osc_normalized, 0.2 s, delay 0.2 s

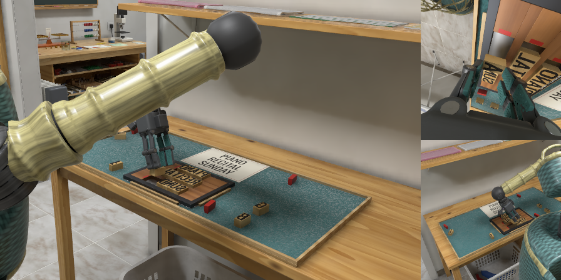R 568 -94 91, -9 -44 -90, 99 6 -12, 41. Camera -206 -1054 601, 67 66 -34, 71 -70 4

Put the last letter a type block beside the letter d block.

[0.000, -0.003, 0.000, -0.001, 0.003, 0.004, 0.45]
